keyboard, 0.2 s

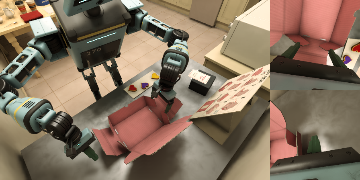R -190 675 196, 48 81 -32, -75 20 -62, 0. L 108 662 455, -12 99 -7, -57 -1 82, 99. Base. Camera 1555, -2 77 64, 100 3 0

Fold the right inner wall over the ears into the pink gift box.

L> a2 f3 s3 x2
